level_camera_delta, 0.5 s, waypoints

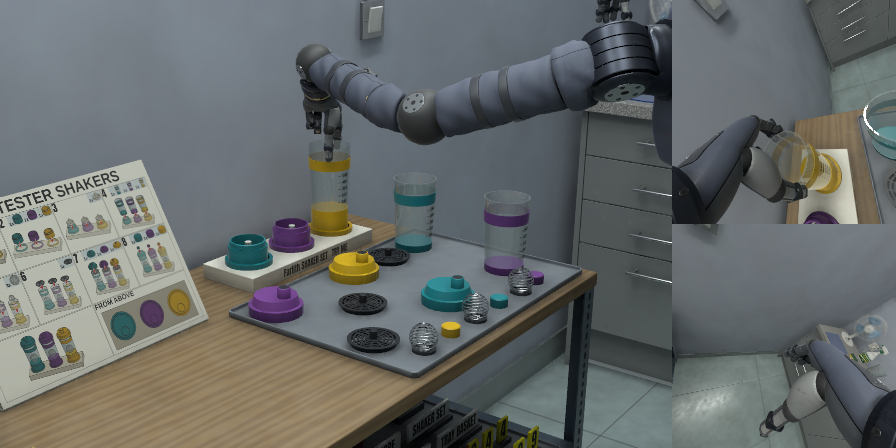R 571 288 2203, 0 100 0, -22 0 98, 96, tips 15 -12 123, 21 106 124, 4 106 125, -13 107 122, -28 104 102. L -13 534 2109, -1 100 1, -14 1 -99, 78, tips 20 -1 125, 22 -94 125, 5 -94 125, -10 -43 56, -22 -41 51. Base. Camera 738, 0 31 95, 100 0 0

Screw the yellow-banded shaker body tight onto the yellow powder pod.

R497501502500500500500 L499503500499502500502t500502500i500498500m500498500r500500500l500500500 B500500500
